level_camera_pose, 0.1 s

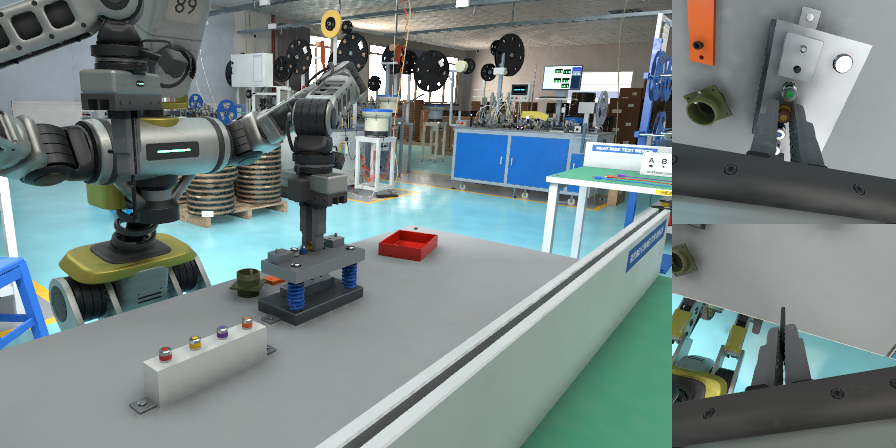R -277 92 686, 0 100 0, -17 0 -99, 5. L -35 237 839, 0 100 0, 76 0 -65, 13. Base. Camera 1143, 1 24 97, 100 -2 0
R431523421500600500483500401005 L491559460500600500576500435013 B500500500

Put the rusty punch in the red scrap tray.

R431523421500600500483500401000 L491555460500600500576500435000
